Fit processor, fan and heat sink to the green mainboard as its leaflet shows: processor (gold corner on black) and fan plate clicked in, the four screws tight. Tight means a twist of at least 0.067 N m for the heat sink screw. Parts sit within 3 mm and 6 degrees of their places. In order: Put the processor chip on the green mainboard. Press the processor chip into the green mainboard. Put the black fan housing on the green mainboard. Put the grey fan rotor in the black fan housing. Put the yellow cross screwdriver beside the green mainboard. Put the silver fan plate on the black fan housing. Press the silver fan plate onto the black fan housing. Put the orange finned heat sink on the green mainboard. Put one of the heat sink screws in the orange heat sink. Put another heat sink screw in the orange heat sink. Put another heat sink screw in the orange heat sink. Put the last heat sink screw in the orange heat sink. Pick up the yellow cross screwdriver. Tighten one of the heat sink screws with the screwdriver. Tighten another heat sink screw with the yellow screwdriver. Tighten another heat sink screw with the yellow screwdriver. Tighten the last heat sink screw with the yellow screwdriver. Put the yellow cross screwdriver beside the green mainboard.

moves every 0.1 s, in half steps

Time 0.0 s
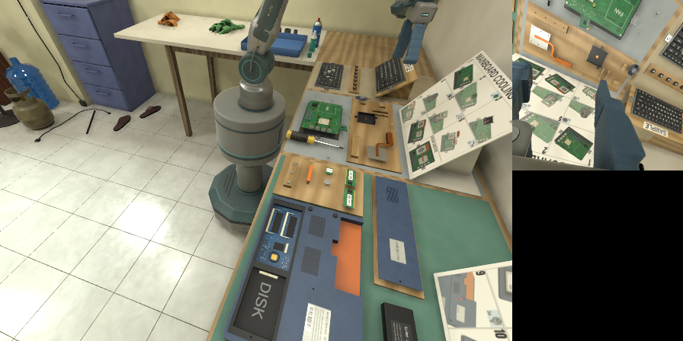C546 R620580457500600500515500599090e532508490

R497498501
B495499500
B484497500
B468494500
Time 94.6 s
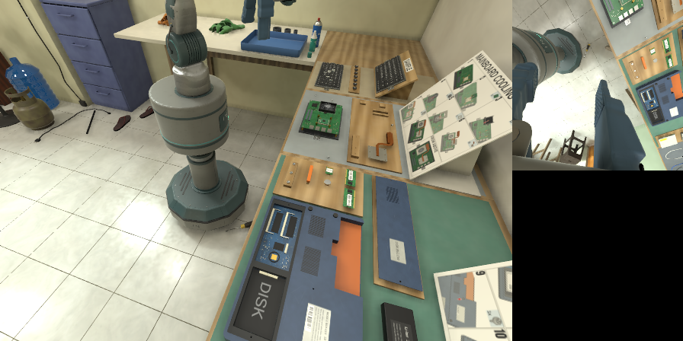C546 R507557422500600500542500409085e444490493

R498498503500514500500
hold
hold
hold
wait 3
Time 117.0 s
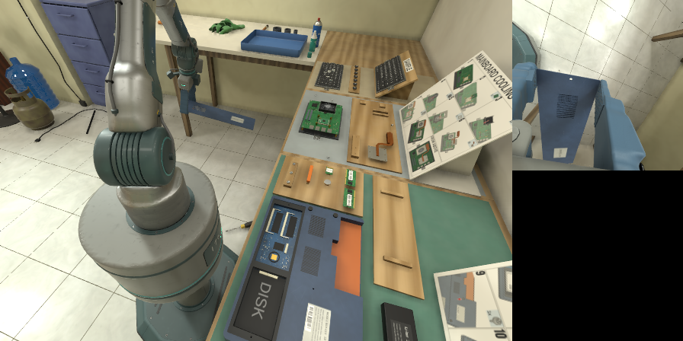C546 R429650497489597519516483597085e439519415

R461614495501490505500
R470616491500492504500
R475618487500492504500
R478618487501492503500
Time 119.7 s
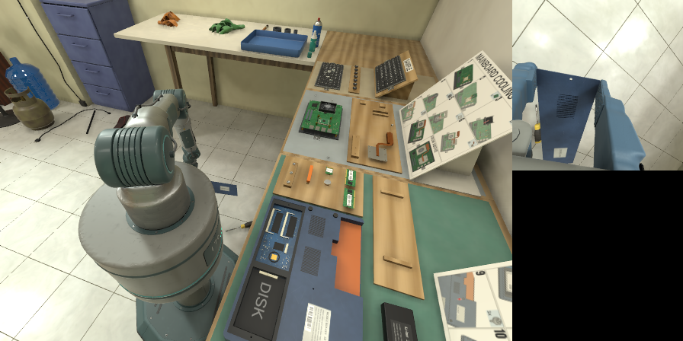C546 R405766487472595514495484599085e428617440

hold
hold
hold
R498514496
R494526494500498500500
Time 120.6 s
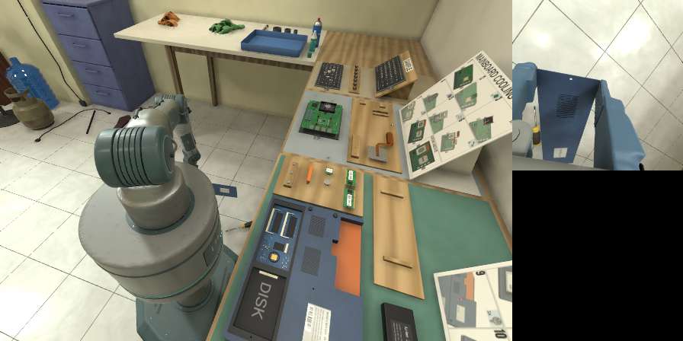C546 R404770486472595514494484599085e428622439

hold
R501500498
R501514498e500518500
R501530498e500536500
R499548497e501552498
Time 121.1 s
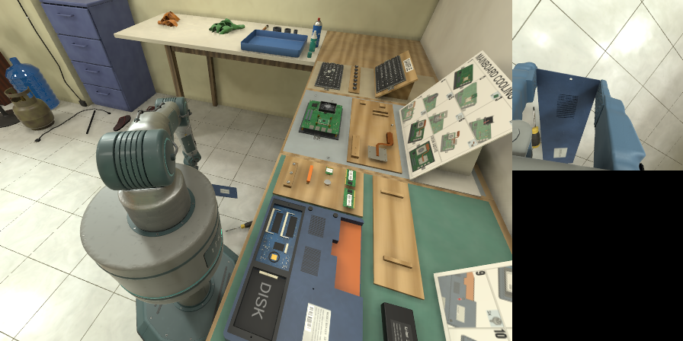C546 R404773486472595514494484599085e428625439

R500552500e500560496
R501552498e500558496
R500546500e501552498
R501540498e500544500
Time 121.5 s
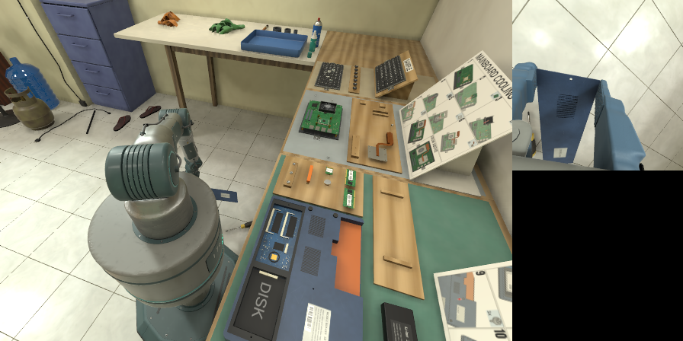C546 R404784486472595514494484599085e428636438

R500530496e500532504
R501512498
hold
hold
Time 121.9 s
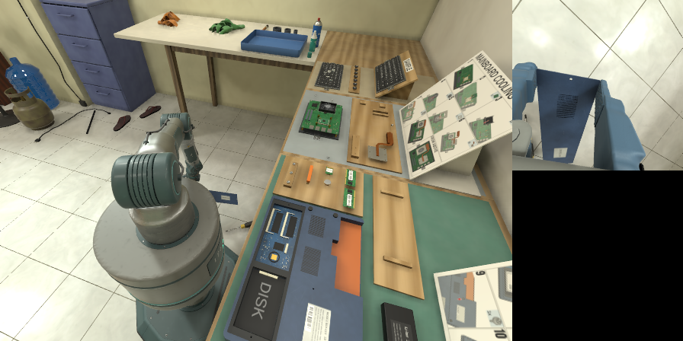C546 R404788486472595514494484598085e428640439

hold
hold
hold
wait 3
R489504475500498500500
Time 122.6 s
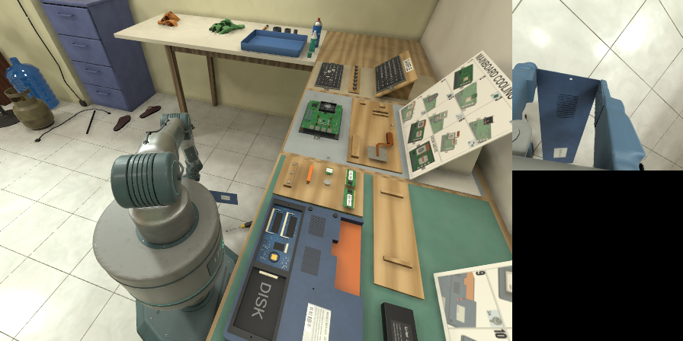C546 R404788486472595514494484599085e428640439

R479512454500496500500
R470518437500494500500
R470518437500494500500
R471518436500494500500
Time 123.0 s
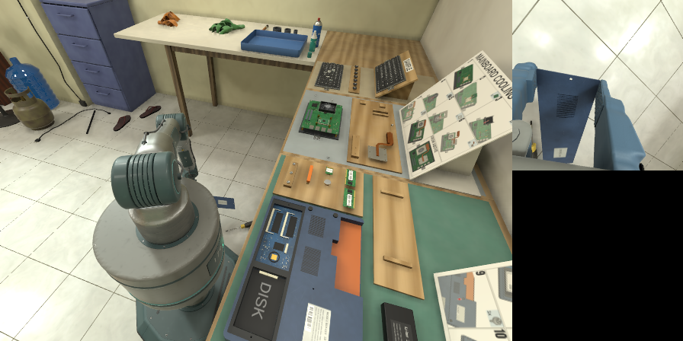C546 R399792476471595513491484598085e424641438

R468518436499494502500
R468518436499494502500
R468520436499494502500
R471520436502494501500
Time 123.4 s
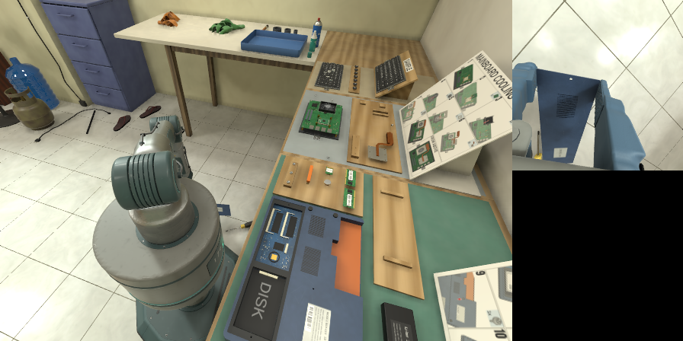C546 R393796464470595512487484598085e418642436

R471518436502494501500
R470516437500494500500
R469518439499494502500
R470520437499494502500
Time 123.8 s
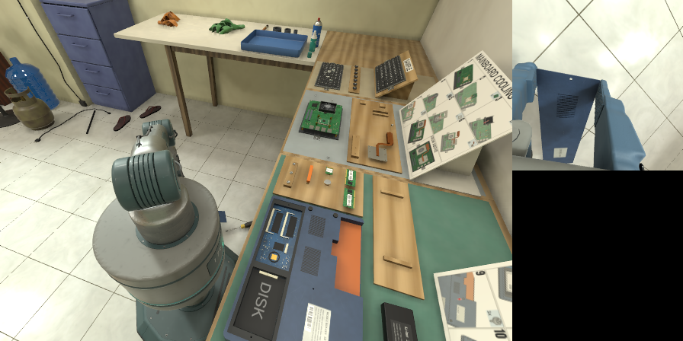C546 R387800452469595511483483597085e411645433

R472520438499494502500
R472520441500494500500
R479524445500494500500
R487526455
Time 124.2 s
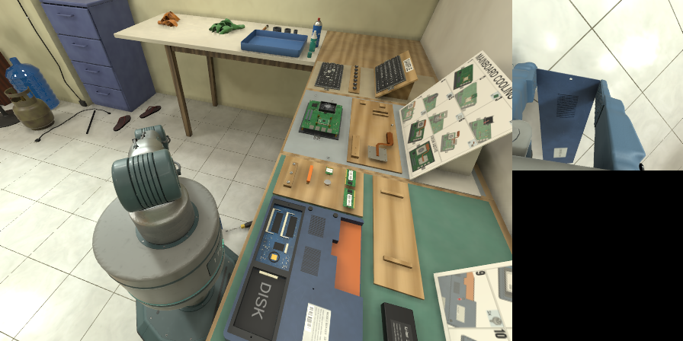C546 R382805440468594509480484597085e405650428

R494524468
R499524474
R502526478
R505528477
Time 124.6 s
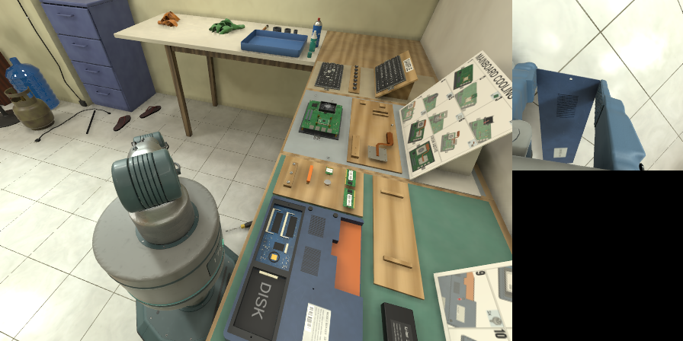C546 R381811435468594509479484596085e404655425

R505528480
R506526483
R506522487
R502516492
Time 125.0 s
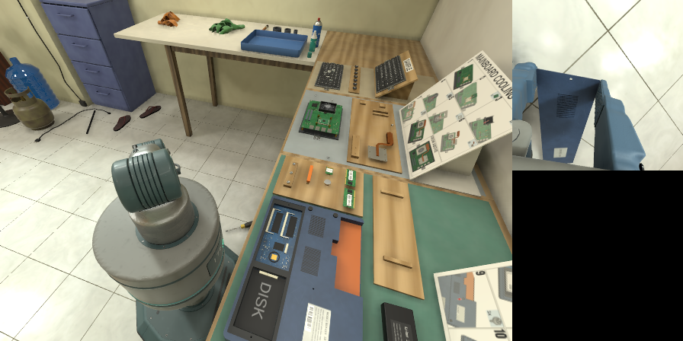C546 R382817431468594509479484596085e404661422

R502510497
R500506500
R501506498
R500508500501500503500
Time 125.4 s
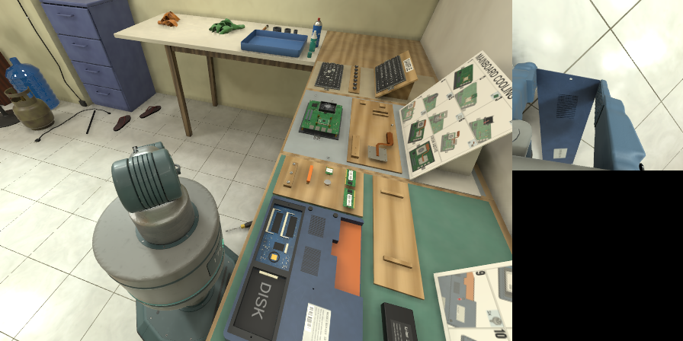C546 R382819431469595509479484596085e405663420

R500506500
R500502500
hold
hold
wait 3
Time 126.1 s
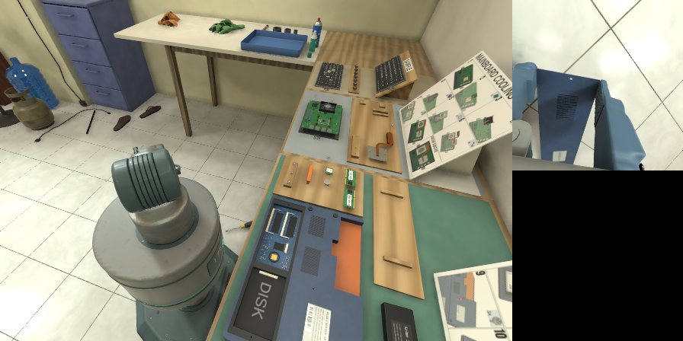C546 R382820431468594510479483596085e405665420

R519496507
R538496514501500503500
R552496518
R554496514
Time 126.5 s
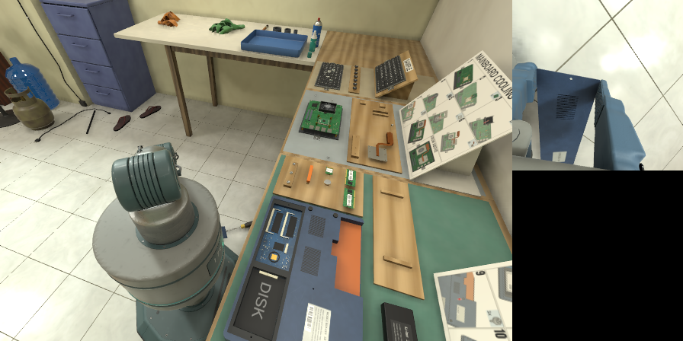C546 R389820433467594510479483596085e411665422

R556498515
R555498517501500498500
R557498518
R557498518
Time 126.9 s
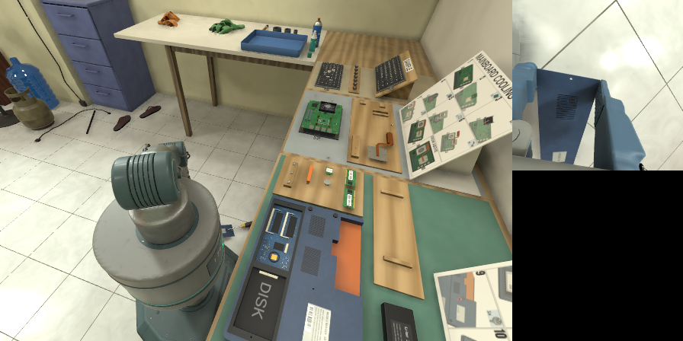C546 R401820437467594510479482596085e422665426

R558496516
R556498515
R550498514
R539498512
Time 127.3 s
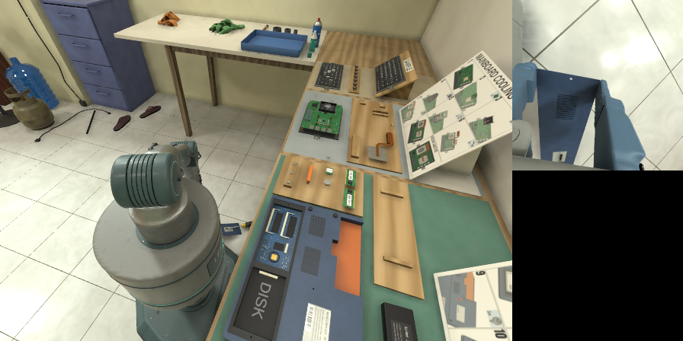C546 R411820440467594510479482596085e432665427

R522496506
hold
R500498500
hold
R500498500
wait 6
R499498502
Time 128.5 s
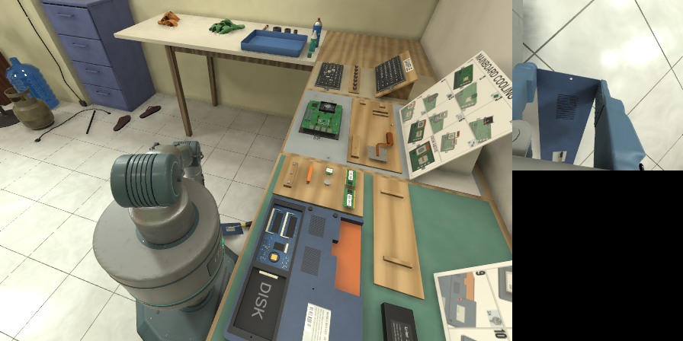C546 R413820440467594510479482596085e435665428

hold
hold
hold
R520496505
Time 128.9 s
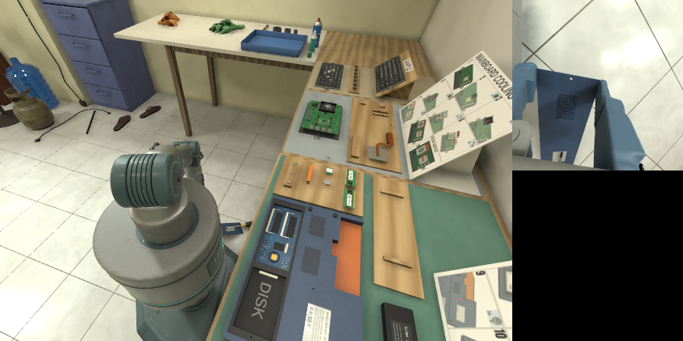C546 R413820440467594510479482596085e435665427

R539496509
R550496514
R548496513
R550496514500500500500
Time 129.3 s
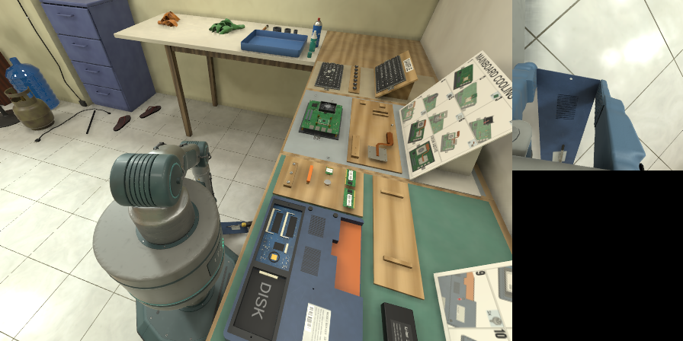C546 R422820443467594510479482596085e443665428

R550496514
R547496515
R546496514
R542498511
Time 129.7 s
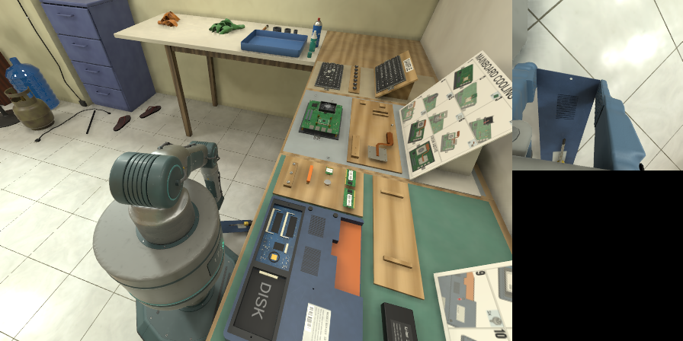C546 R432819446466594510479482596085e451665427

R534498509
R517498506
R506496501
hold
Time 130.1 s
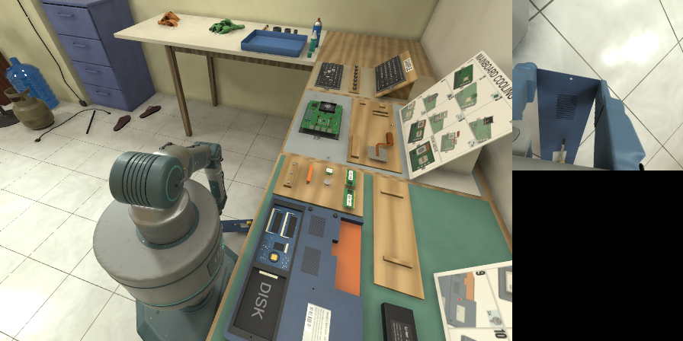C546 R435819447466594510479482596085e455665427

hold
R500498500
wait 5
R499496502502500497500
R500494504503500495500
R498494508502500492500
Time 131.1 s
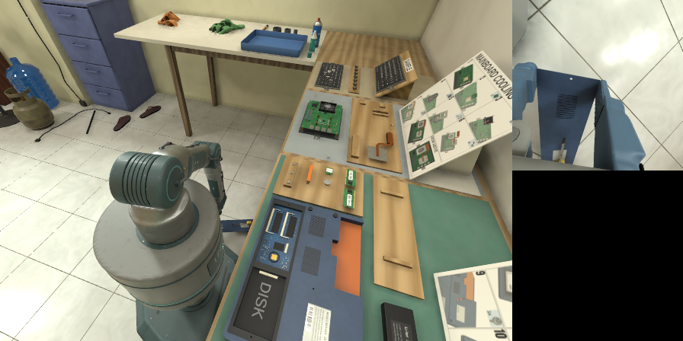C546 R435819447468594511479482596085e454665427

R499494509502500492500
R499494509503500490500
R499494509503500490500
R498494508503500490500
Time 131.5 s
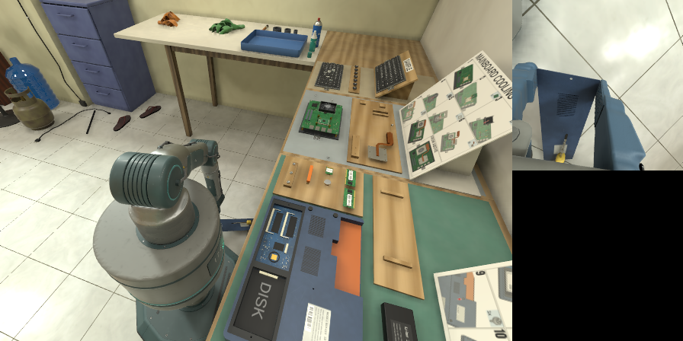C546 R435819449473595512478481596085e451663428

R499494506503500490500
hold
hold
hold
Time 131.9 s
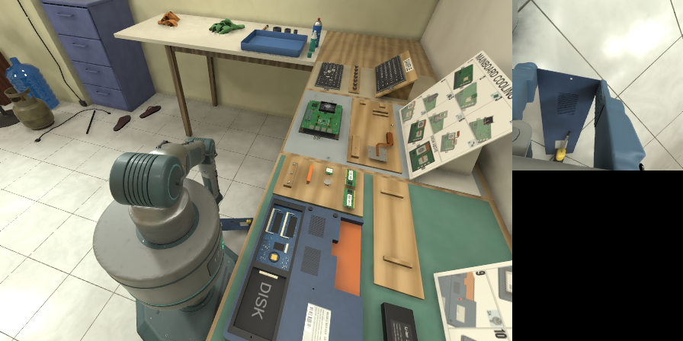C546 R434818450476596514478481596084e449662429

hold
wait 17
R486498496
R474498493
R464498490
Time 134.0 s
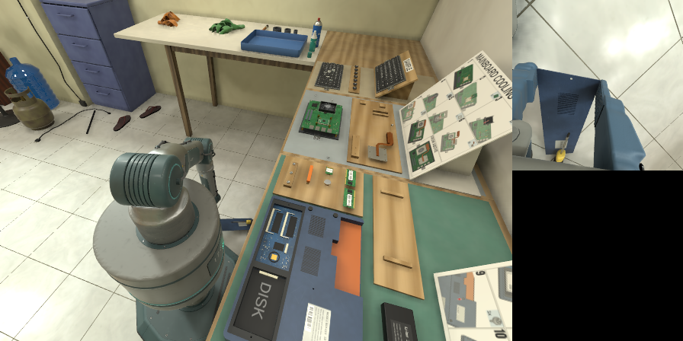C546 R431818449477596514478481596084e447662429

R464496490
R463496492
R465496493
R466498491
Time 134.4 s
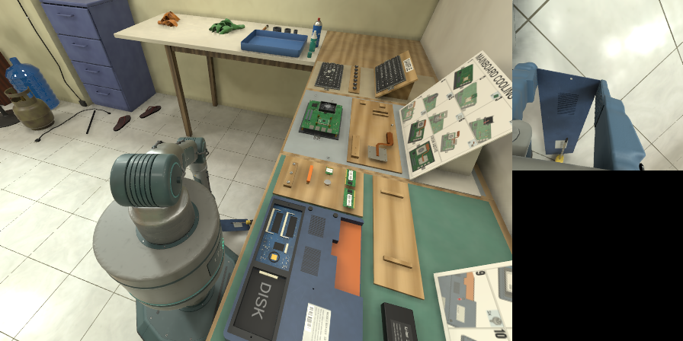C546 R424818447477596514478481596084e440662430

R466498491
R466498491
R470496491
R483496494
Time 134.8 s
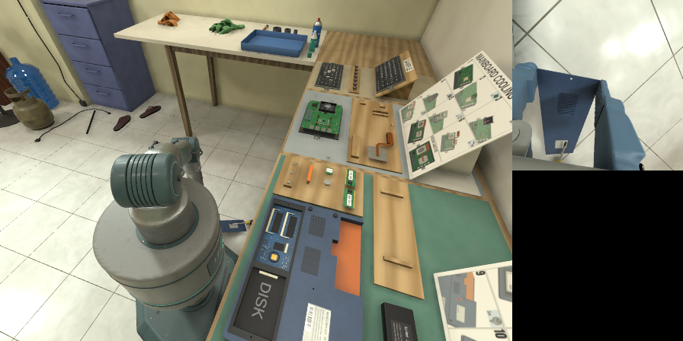C546 R418818446477596514478481596084e434662430

hold
hold
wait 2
R500498500500500500500
hold
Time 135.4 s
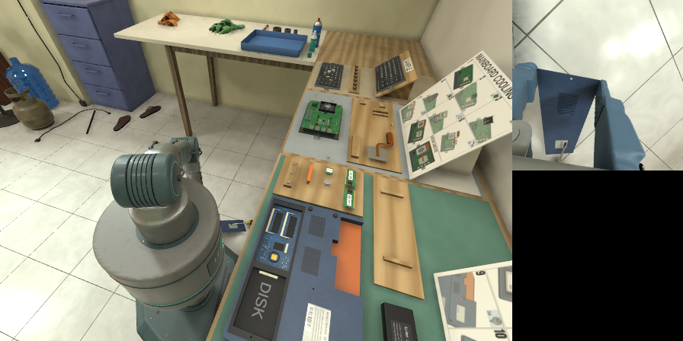C546 R418818446477596514478481596084e434662429

hold
hold
R478496494
R455496489
R443498486
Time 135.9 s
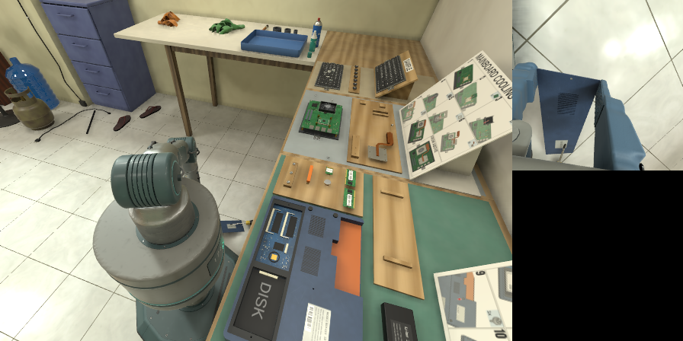C546 R413818445477596514478481596084e430661429

R443498486
R443498486
R441496485
R443496486
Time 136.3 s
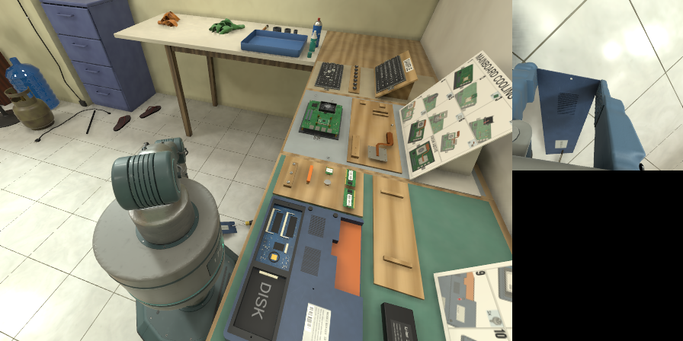C546 R402818442477596514478481596084e419662427

R444496485
R449488488
R455478489
R472462500
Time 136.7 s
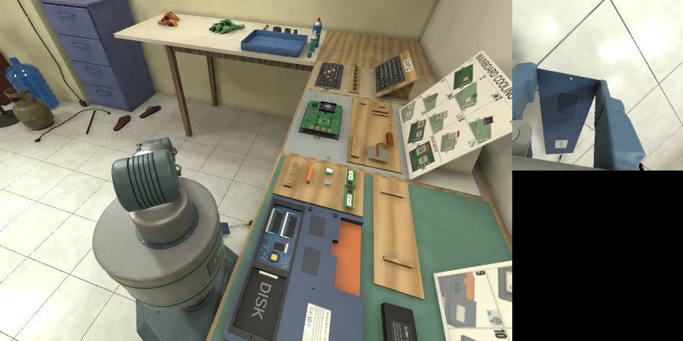C546 R392817440477596514478481596084e409660425

R487450511499500502500
R501446540499504502500
R508448563499506502500
R514452581499508502500
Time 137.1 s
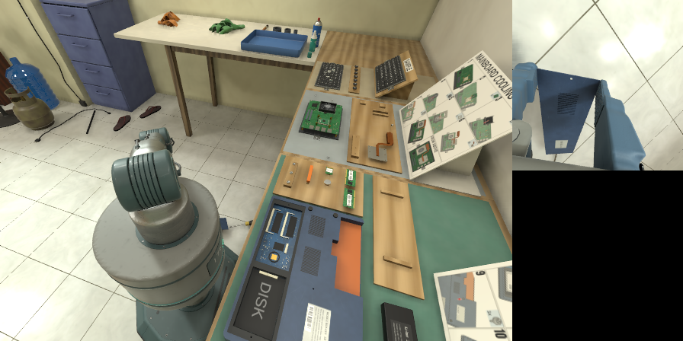C546 R391807447476596514480481596084e409651430

R515452586499508502500
R514452588501508503500
R515452586501508503500
R515452586502510501500
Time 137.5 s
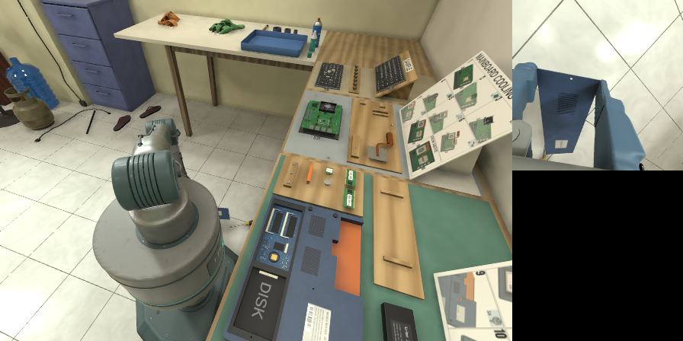C546 R393798464475596515486481597084e415644435

R514452588500510500500
R515452586500508500500
R517448583499508502500
R519442577501508503500
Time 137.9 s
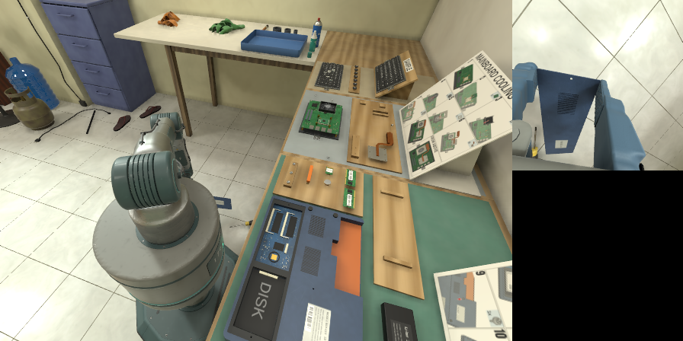C546 R397789481475596516492482598084e420639438

R523434570502510501500
R527424560500508500500
R532412552500508500500
R536404538501508498500
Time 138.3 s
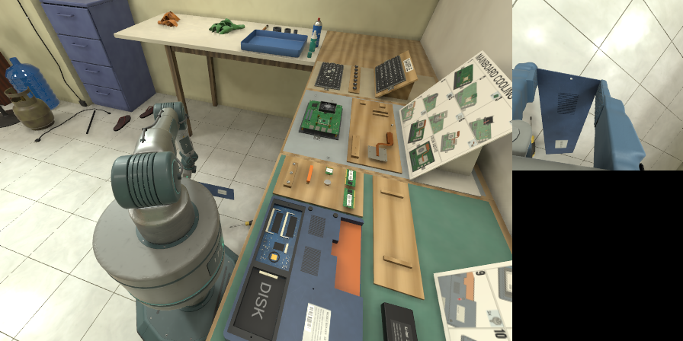C546 R402775494475595517498481598084e425628441

R538402526499508497500
R539400517499506497500
R539398512499506497500
R538396511499506497500
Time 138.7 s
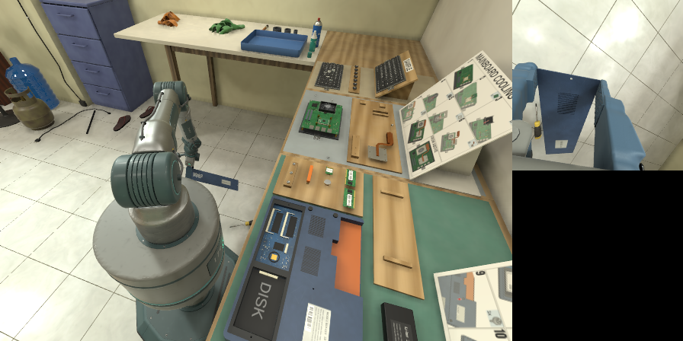C546 R409755499477595519503481598084e429609444

R538396511499506497500
R539398509499506497500
R537398508499506497500
R535396507498504496500
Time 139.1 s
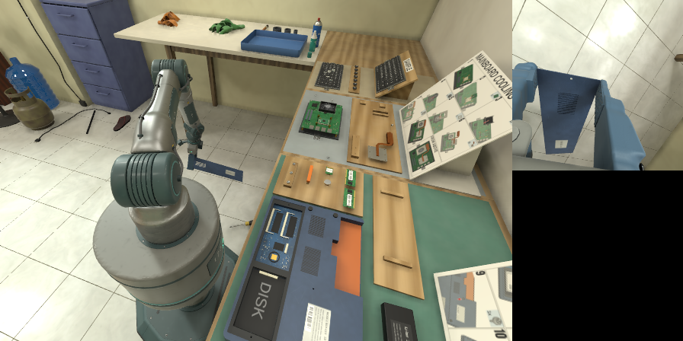C546 R417735502480596520507481598084e434590443

R533396508499504495500
R534394506499504495500
R530394504500506496500
R528394503499504495500
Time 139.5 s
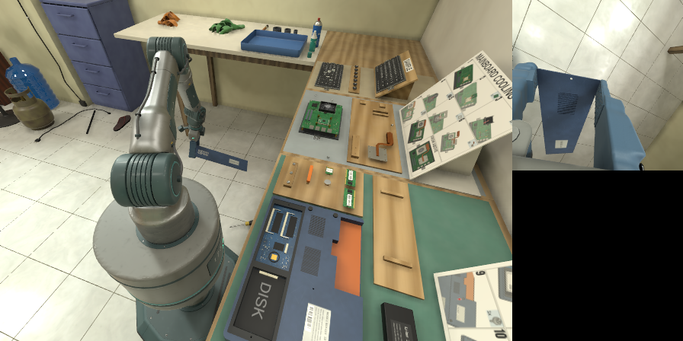C546 R423715504483596521509481598084e437573438

R524394503499504495500
R522392502499504495500
R523392500499504495500
R522392499499504495500
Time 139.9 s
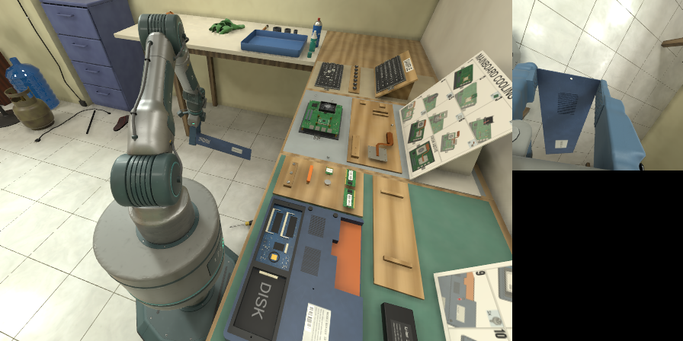C546 R428694504487597521512481597084e439557430

R518392497499504495500
R515390495499504495500
R513390494500502493500
R513392494500502493500
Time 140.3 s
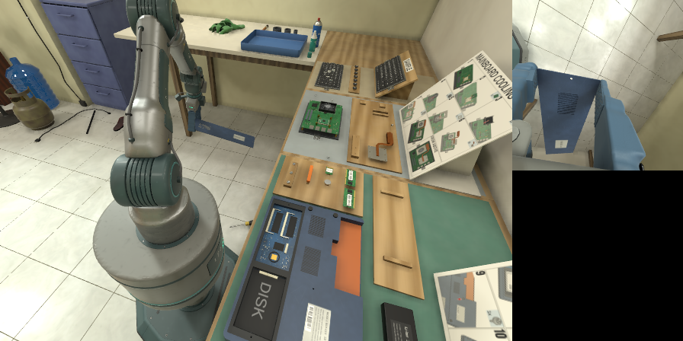C546 R431672503491597521513480597084e439544421

R513392494498502492500
R517392491497504493500
R520392491499506495500
R529394487500508493500
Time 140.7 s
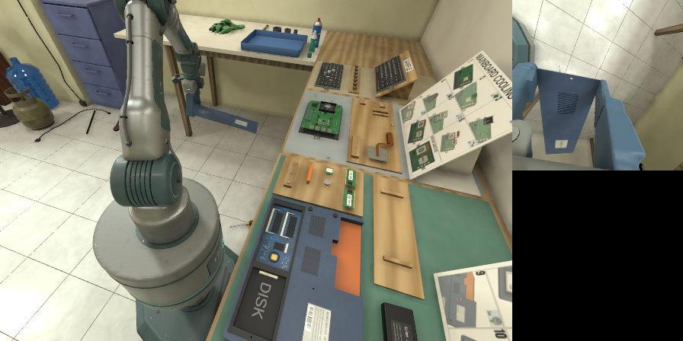C546 R435651502496598520515481597084e440533411

R535396484498510492500
R546402479498512492500
R555408475498514492500
R567418470498518492500
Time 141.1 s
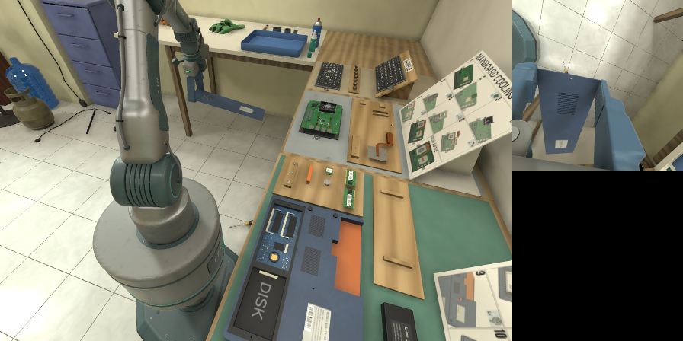C546 R443632498502598520522480596084e442525401

R575426468497522493500
R585438465497524493500
R588446462498524492500
R593458458498526492500
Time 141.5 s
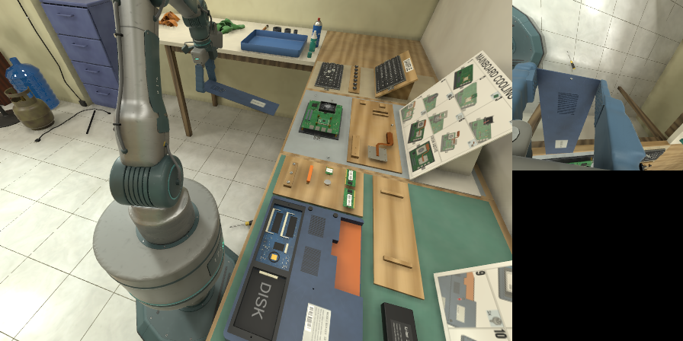C546 R459619492509598517536481591084e446520393

R588466460497526493500
R559480472498518496500
R523492488
hold
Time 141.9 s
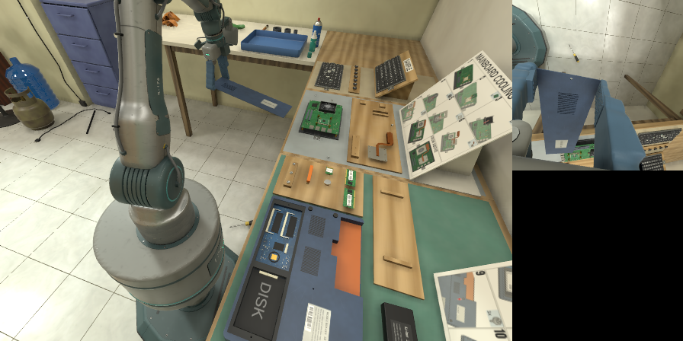C546 R472615486513598515547481586084e449518389

hold
hold
hold
R499498497498500499500
hold
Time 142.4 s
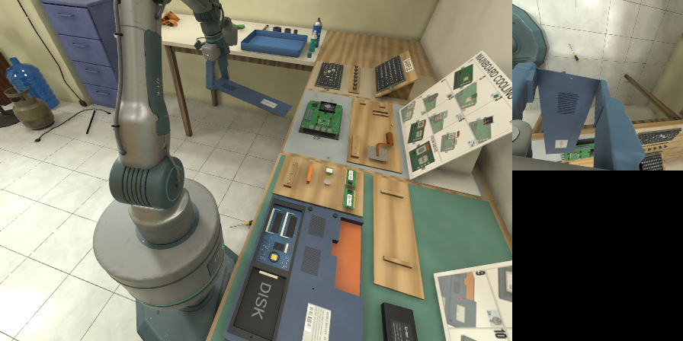C546 R472615486514598514547481586084e449518389

hold
R537490481499512497500
R576482464498522496500
R599476452498528496500
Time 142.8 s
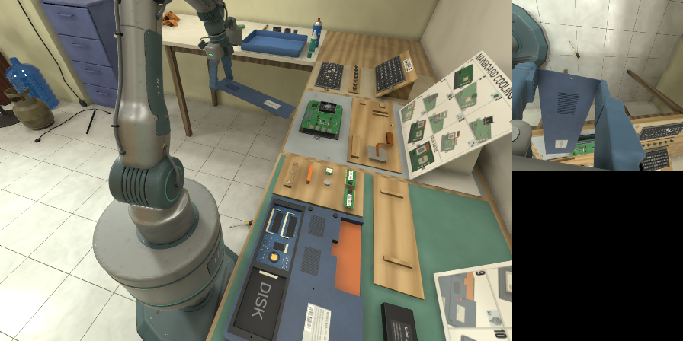C546 R479614483516598513552481583084e451518388

R597478451496528495500
R597482449496530495500
R594484445496530495500
R592484441496530495500
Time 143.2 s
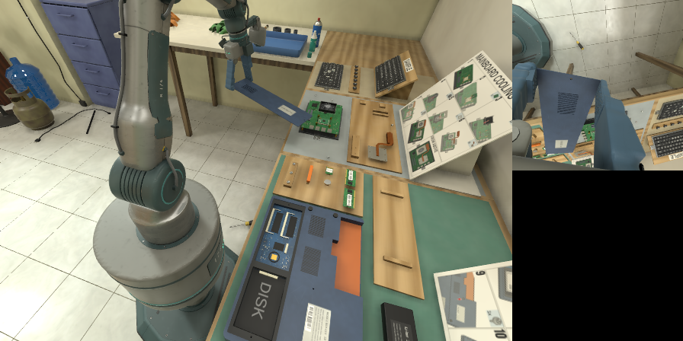C546 R498610473519598507568482571084e456517384

R589486437496528495500
R587488433496528495500
R585492430496528495500
R581494428496528495500
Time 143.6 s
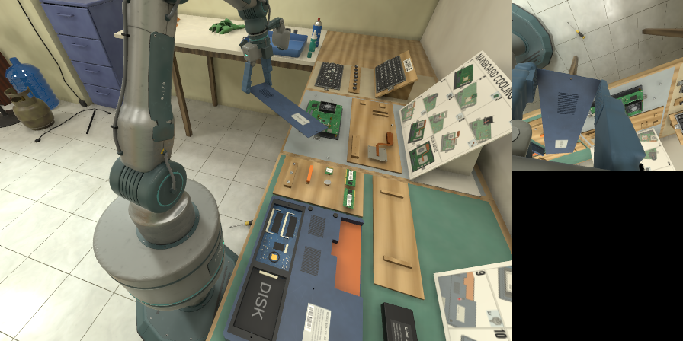C546 R516608461522598501580481557084e461516380

R580496427497528498500
R575498422497526498500
R572500420497526498500
R570502416497526498500
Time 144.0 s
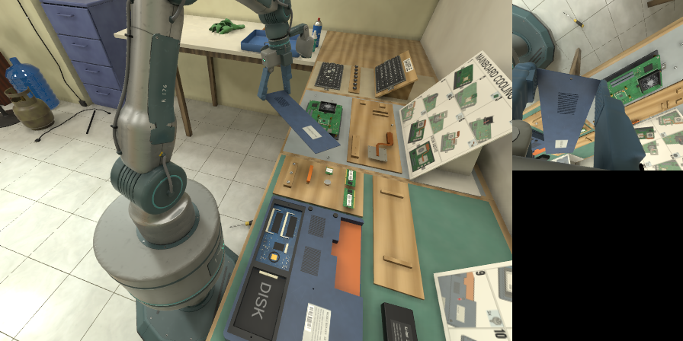C546 R532609446522597495589482541084e465515375

R568502415497526498500
R564504413497526498500
R563504412497526498500
R564506413498524499500
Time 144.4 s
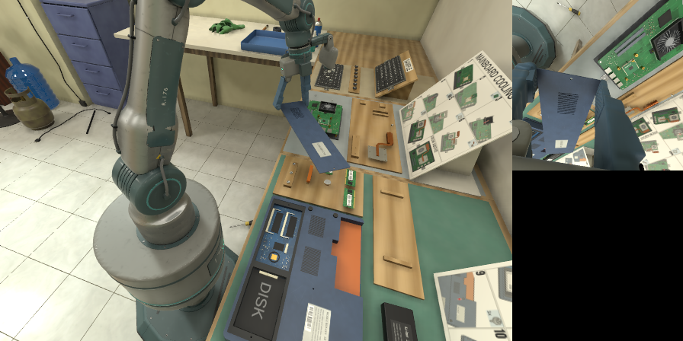C546 R545610429521597490595482525084e469515371

R564506413498524499500
R563506415497526498500
R563506415497526498500
R565506416497524498500
